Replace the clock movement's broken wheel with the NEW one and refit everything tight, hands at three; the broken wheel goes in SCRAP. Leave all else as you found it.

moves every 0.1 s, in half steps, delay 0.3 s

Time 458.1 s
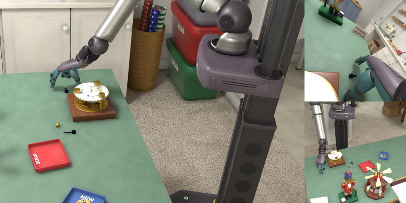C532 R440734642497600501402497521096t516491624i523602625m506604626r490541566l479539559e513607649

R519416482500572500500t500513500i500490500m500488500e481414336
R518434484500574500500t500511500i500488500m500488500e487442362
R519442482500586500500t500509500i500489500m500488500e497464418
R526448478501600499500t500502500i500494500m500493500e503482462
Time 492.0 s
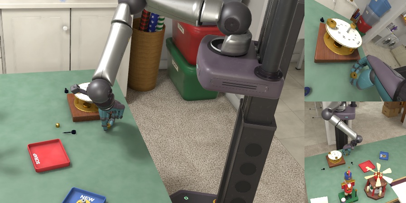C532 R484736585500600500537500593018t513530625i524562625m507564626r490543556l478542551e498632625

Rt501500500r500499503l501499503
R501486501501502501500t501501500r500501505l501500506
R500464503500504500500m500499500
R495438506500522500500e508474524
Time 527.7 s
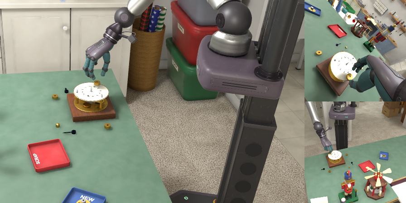C532 R471709627500600500417500444030t515524624i523569625m506570626r490541566l479539559e549595673

R501498499
hold
hold
hold
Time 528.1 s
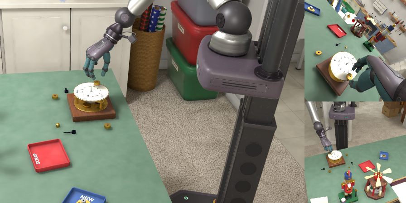C532 R471709628500600500417500444030t515524624i523569625m506570626r490541566l479539559e549596673

hold
R503500497
hold
hold
R501498499
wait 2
R501516499
R500532500
R501540499
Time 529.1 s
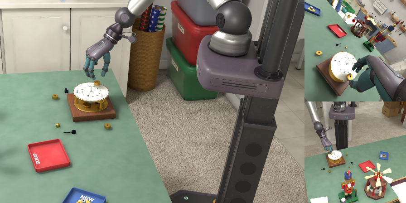C532 R471709627500600500417500444030t515524624i523569625m506570626r490541566l479539559e549596673

R501532499t500506500i500496500m501495500
R503520500
R501510499i500496500m500494500
Rt500505500i500496500m500494500
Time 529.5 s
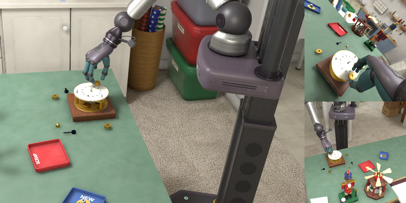C532 R471715627500600500417500444028t515525625i524568625m506569626r490541566l479539559e546600673

R501500499t500504500i500496500m500494500
Rt501500500i500496501m500497500
Rt500502499i500501500m500498499
Rt501514496i499495498m499493497r500500499l500501499
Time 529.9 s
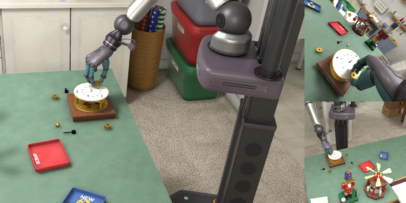C532 R471716627500600500417500444018t515530625i524563625m506563626r490541566l479539559e546601674

Rt502525491i498490496m499488494r500500497l500500498
Rt504532486i498485494m499484492l501500497
R501498499500494500500t504530487r500500497l501500497
R500500497500460500500t503522492i498490497m500488495r500500497
R500498497500418500500t502521493i498491497m500489495l500500498e544626555
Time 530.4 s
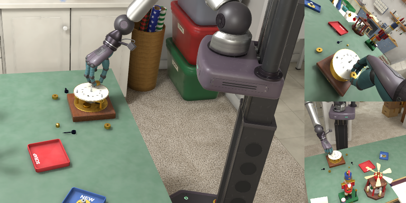C532 R471716627500600500417500444014t515533624i523562625m506561625r490541564l479539558e546601674

R500498500500386500500t502524491i498490497m500488495r500500497l500500498
R500498500500368500500t502528489i498488496m499487494l500500498
R500498500499364501500t503530487i498487495m499485493r500501497l500501498
R501498499499360501500t502530487l500501498
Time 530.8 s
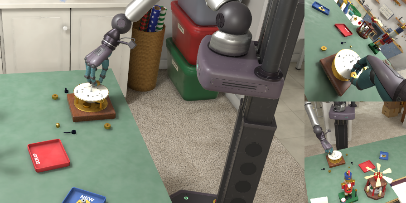C532 R471716627500600500430500429013t515532624i524561625m506560625r490541561l479539555e550610679

R501498499500360500500i497486495r500501498
R500498497500360500500t501529487l500501499
R500498497501360499500r499501499l500501499
R500498497501362499500
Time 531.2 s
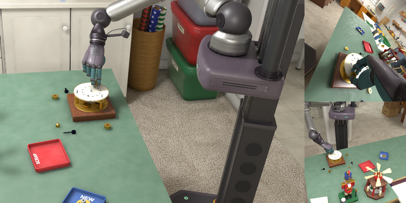C532 R470716628499600500511500401012t516534624i524561625m505560625r490541558l479540552e539630676

R500498497501360499500
R500498497501360499500
R503498497501360499500
R503498497503362500500t500528488i498485494r500501499l500501499
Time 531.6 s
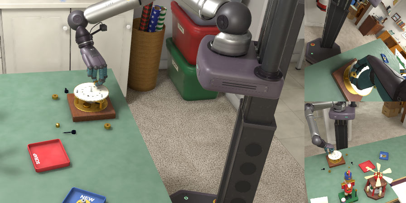C532 R470716627499600499580500440012t516534624i523562625m505560625r490542557l478541551e522631664

R503498497503360500500
R501498499501360501500e482456472
R501498499501360501500
R501498499501360501500
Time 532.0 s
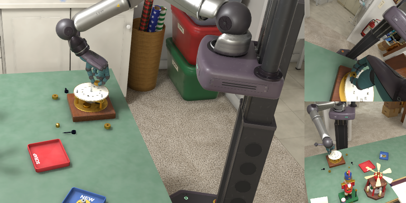C532 R470716627500600499598500518012t516534624i523561625m505560625r490543556l478542551e513626654

R501498499503362500500e511446502
R501498499501362499500
R503498500500362500500
R503498500500362500500e546440532
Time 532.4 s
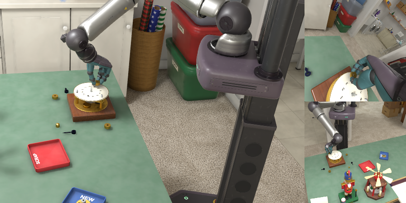C532 R470716627499600500553501585012t515534624i524561625m505560625r490543556l478542550e513617652

R503498500500362500500
R503498500501362501500t500529488i498487495
R501498501499362501500e576448547
R501498501499362501500
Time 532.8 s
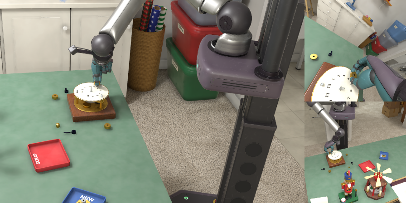C532 R470716627500600500474500597012t514534624i524561625m505560625r490543556l478542550e520607657

R501498501499362501500e585460547
R501500501500362503500t504530487
R501500501500362503500
R500498503499362501500
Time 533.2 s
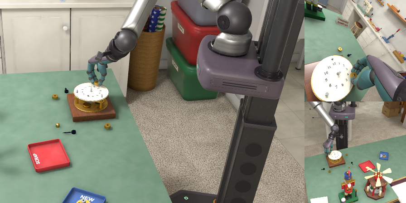C532 R471716627501600500417501556012t512533624i524560624m505560625r490543556l478542550e530600663

R500498503500362500500
R500498503500362500500t504526490i498490497m501487494e495518506
R499500501500362500500t501511497i499496499m500494498
R499500501497366500500t500499500i500501500m499500500
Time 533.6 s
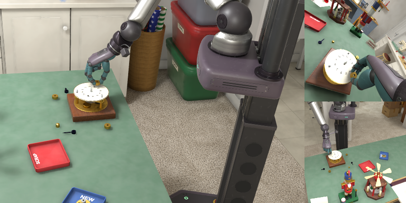C532 R471716627500600500403500477012t512533624i524559624m505560625r490543556l478542550e540594667

R499500501497400500500t499497500i500502500m499503500
R499500501499444499500t499496500i500504500m500505500
Rt500492500i500509500m501508500r500499504l501498503
Rt502494500i500510500m501507500l500499503
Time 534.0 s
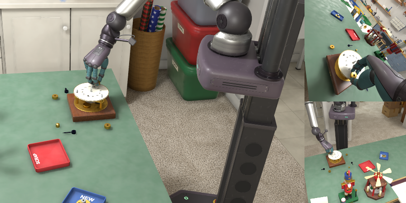C532 R471716627500600501450500413014t513532625i524561625m505561626r490543556l478542550e538598668

Rt502497500i500504501m501504500r500498507l501498506
Rt502500500m501501500l500499504
Rr500500503
Rm500499500r500500502l500500502
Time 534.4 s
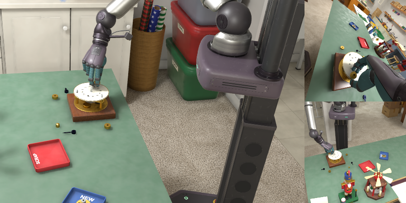C532 R471716627500600500474500404029t513525625i524569625m505568626r490542559l478541553e535601667

Rr500500502
Rr500499503l501500502
Rr500500502
Rr500500501
Rl500499501
hold
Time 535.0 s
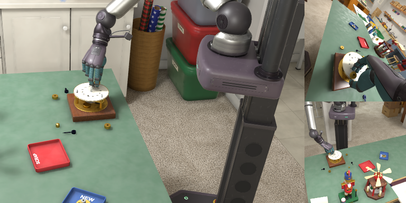C532 R471716627500600500473500404029t515524625i524569626m506569626r490541566l479539559e534601667

R501498499
hold
R501496499500518500500
R501498499500558500500
R501498499500600500500
R503498497499624501500
R504498498501634501500
R504498498501636501500e508482497
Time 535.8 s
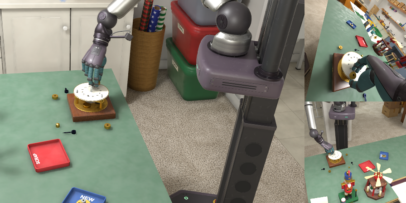C532 R470716627501600500456500410029t515524625i524569626m506569626r490541566l478539560e538598668

R503498500501636501500
R503500500500636500500
R504500498500636500500e448528479
R503500497501636499500
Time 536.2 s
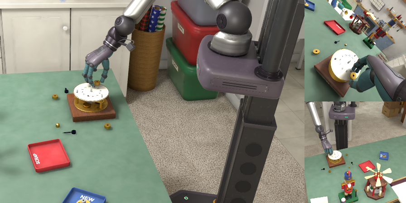C532 R470716627500600500409500458029t515524625i524569626m506569626r490541566l478539560e541594668

R503498497501636499500e419542457
R501498496501636499500
R501500496501636499500e421556453
R501500496501636499500
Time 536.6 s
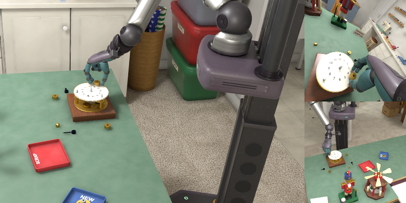C532 R470716627500600499407500537029t515524625i524569626m506569626r490541566l478539560e534598665

R501500496501636499500e436564457
R501498496501636499500
R501500496500636500500
R500500497500636500500e470562480
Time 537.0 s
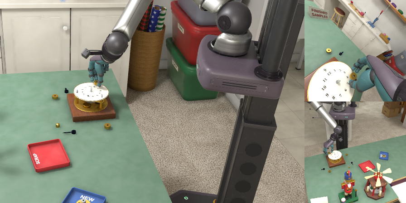C532 R470716627500600499462500592029t515524625i524569626m506569626r490541566l478539560e521606658

R500500497499636499500
R500500500499634499500
R500498500499634499500
R501498501500634500500e512550522
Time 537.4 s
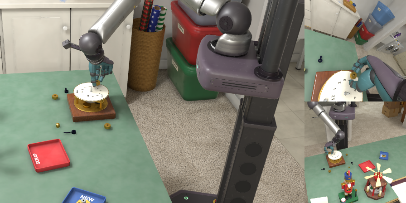C532 R470716627499600500540500591029t515524625i524569626m506569626r490541566l478539560e513616652

R503500503500634500500
R503500503500634500500
R503500503500636500500
R503498503500636500500
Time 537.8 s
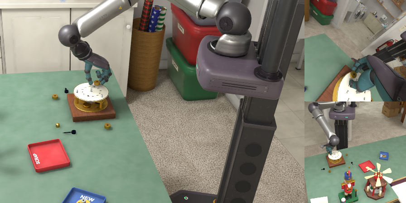C532 R470716627500600500597500525029t515524625i524569626m506569626r490541566l478539560e514627655

R501498501499636501500
R503498503499634501500
R503498500499634501500
R503498500499634501500e608494572
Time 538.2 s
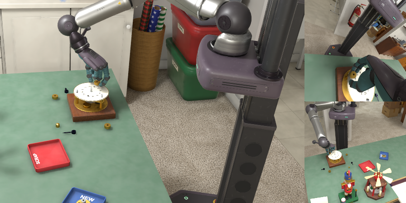C532 R470716627500600501590500456029t515524625i524569626m506569626r490541566l478539560e520630662

R504498498499636501500
R504498498499636501500
R504498498500636503500t500506500i500493500m500494500
R503498497501634501500
